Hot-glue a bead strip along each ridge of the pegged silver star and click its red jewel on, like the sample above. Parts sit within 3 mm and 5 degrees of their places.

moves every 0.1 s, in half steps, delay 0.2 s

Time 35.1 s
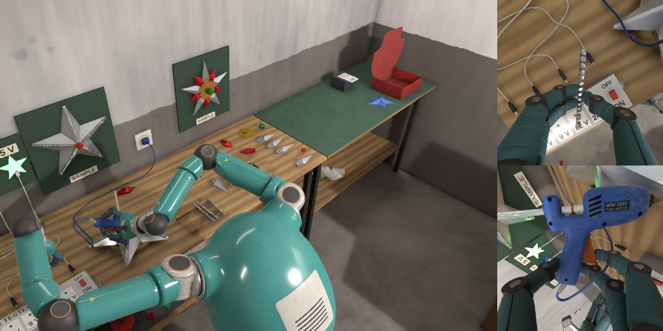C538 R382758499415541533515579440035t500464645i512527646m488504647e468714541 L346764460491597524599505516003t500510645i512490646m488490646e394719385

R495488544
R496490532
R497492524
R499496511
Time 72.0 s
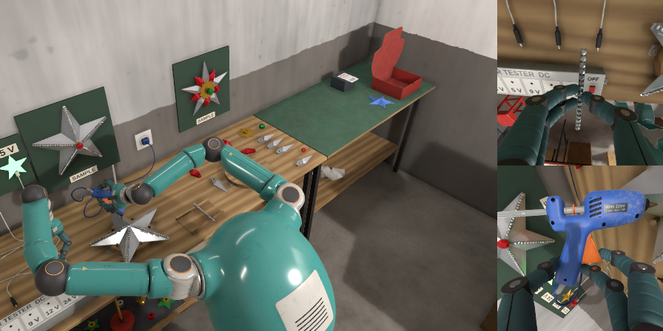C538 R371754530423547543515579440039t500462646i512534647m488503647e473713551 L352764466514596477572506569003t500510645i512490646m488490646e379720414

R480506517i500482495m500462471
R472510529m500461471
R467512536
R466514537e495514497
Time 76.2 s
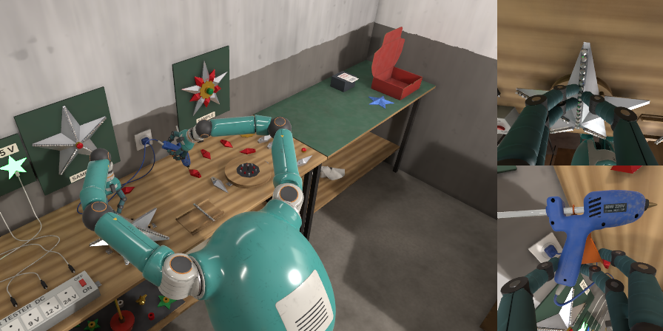C538 R422757611433567532528562427040t500462646i512534647m488503647e536714590 L378780536513597479571506571003t500510645i512491646m488490646e389725476

L504518505493502504500
L501520502493500504500
L502514499
L502510499
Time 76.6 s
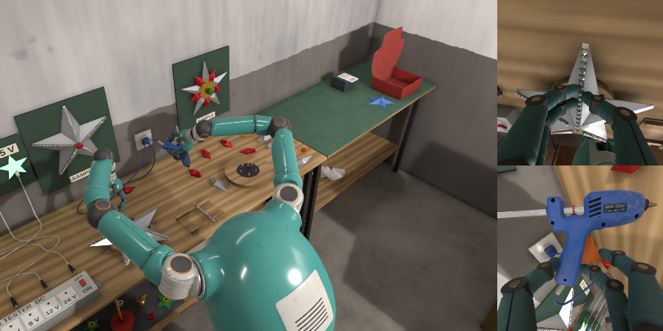C538 R422757611433567532528562427040t500462646i512534647m488503647e536714590 L378783537510596475571511569003t500510645i512491646m488490646e391727479

L502508499
L502506499
L502504499
hold
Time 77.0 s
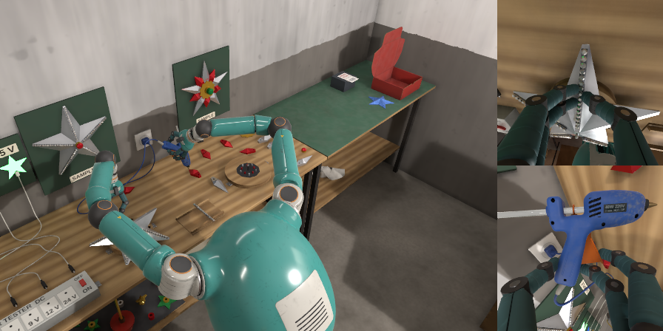C538 R422757611433567532528562427040t500462646i512534647m488503647e536714590 L378786537509596473571513569003t500510645i512491646m488490646e391728480

L500504500
hold
hold
L502508499
L502510499
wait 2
L502508499t500494497i500505498m500505498
L502506499t500501500i500501500m500501500
L502504499t500502500i500499500m500499500
L500500500t500503500i500497500m500497500
L500482500t500503500i500496500m500496500
L502460499t500505500i500495500m500495500
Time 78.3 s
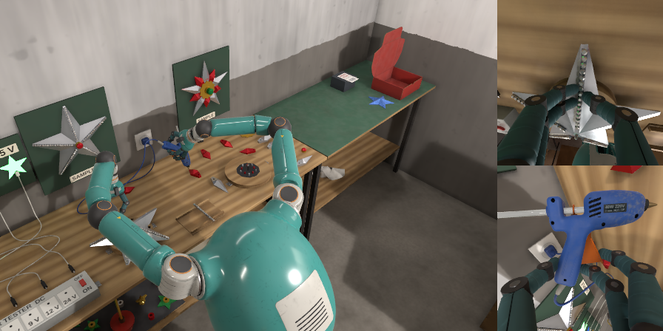C538 R422757611433567532528562427040t500462646i512534647m488503647e536715590 L378786537509596473571513569005t500511645i512490646m488489647e391728480

L504434499i500496500
L515420503503500500500i500497500
L549430511507502502500e508450491
L584452515508502503500t500501501e507450486
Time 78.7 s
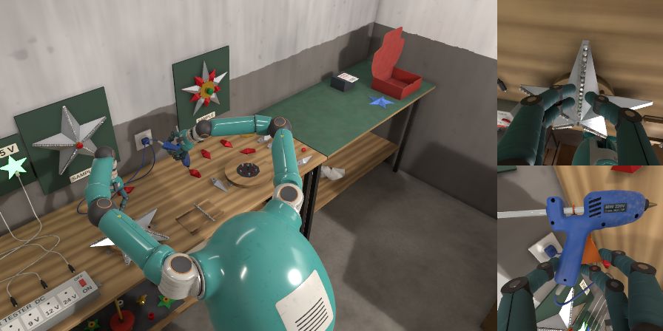C538 R422757611433567532528562427040t500462646i512534647m488503647e536714590 L379780536509596473571513569013t500516645i512486646m488485647e392724480

L609476520511500504500e504464486
L619494522514500504500e505476493
L623500524514502504500
L623500524514502504500
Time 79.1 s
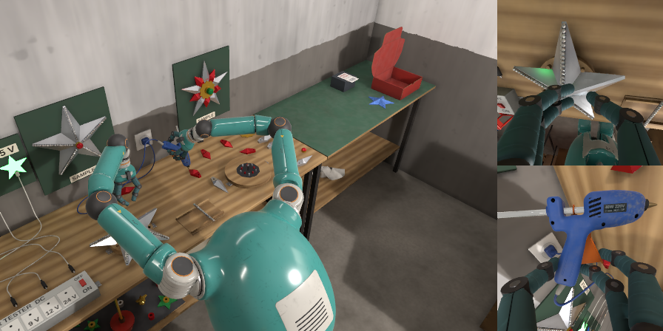C538 R422757611433567532528562427040t500462646i512534647m488503647e536714590 L392767539507597478571511569017t500518645i512484646m488483647e393715477

L623498524514500504500
L624500523514500504500
L622504522515502503500
L619510522514502501500
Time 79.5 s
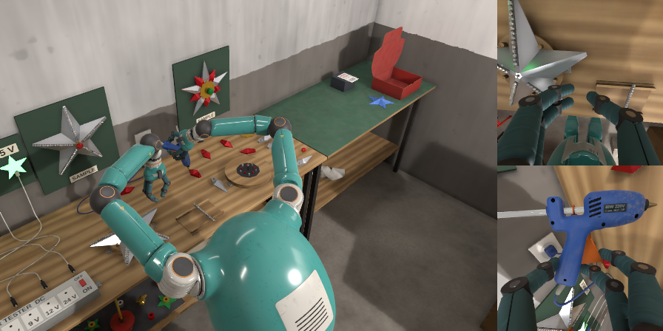C538 R422757611433567532528562427040t500462646i512534647m488503647e536715590 L422767545502599490572505570018t500518646i512484646m488483647e397711480

L601528519510500502500
L582544517
L564556514
L550562510
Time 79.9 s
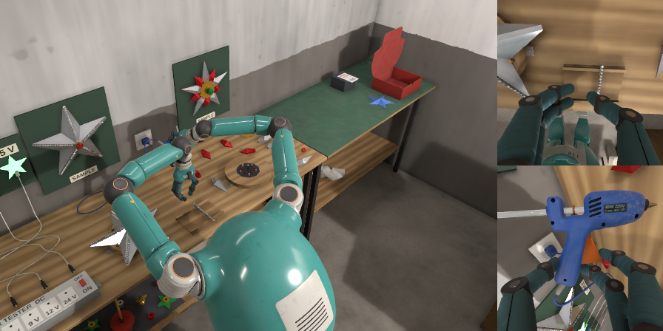C538 R422757611433567532528562427040t500462646i512534647m488503647e536715590 L448770550500600499572501569018t500518646i512484646m488483647e406709488

L535554507
L525538505
L514518504
L504506502
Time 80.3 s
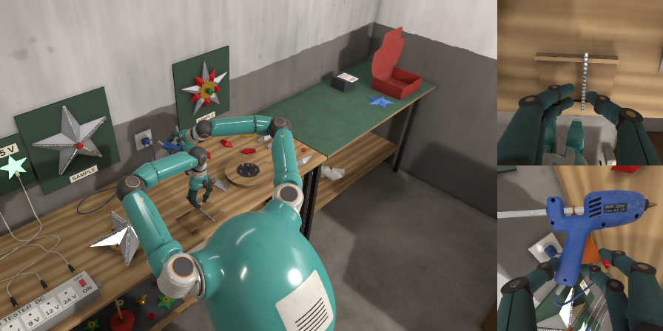C538 R422757611433568532528562427040t500462646i512534647m488503647e536715590 L460782552500600499572501569018t500518646i512484646m488483647e412715496

hold
hold
hold
hold
hold
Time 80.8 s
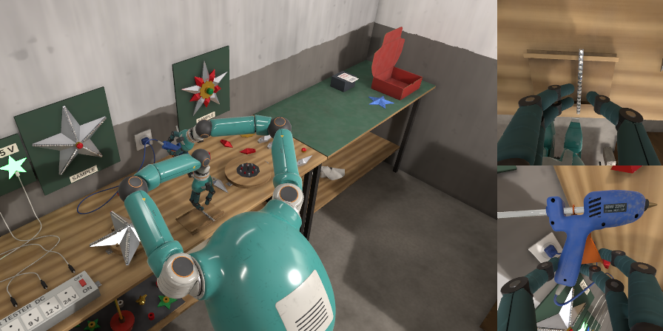C538 R422757611433567532528562427040t500462646i512534647m488503647e536715590 L461784553500600500572500569018t500518646i512484646m488483647e412716497

hold
L499500498
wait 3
L500510500498500504500
L501522502495500507500
L501532502494500505500
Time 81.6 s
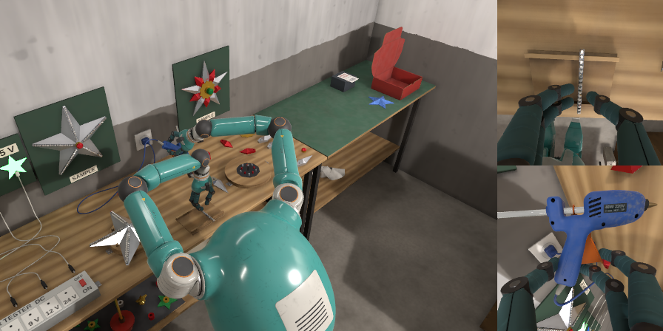C538 R422757611433567532528562427040t500462646i512534647m488503647e536715590 L461784552500600500572500569018t500518646i512484646m488483647e412716497

L500538500495500504500
L498530501
L500518500
L500510500
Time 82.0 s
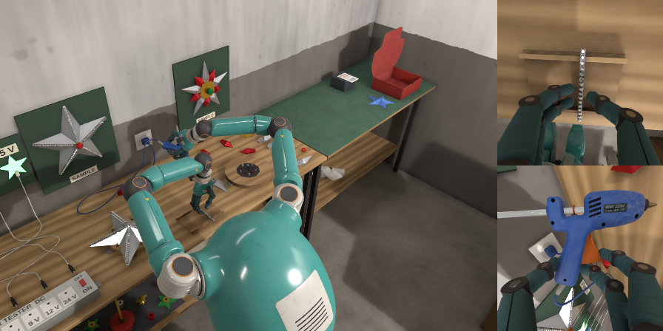C538 R422757611433567532528562427040t500462646i512534647m488503647e536715590 L461791553496600496572506569018t500518646i512484646m488483647e415719499

L499506498
hold
L500500500
hold
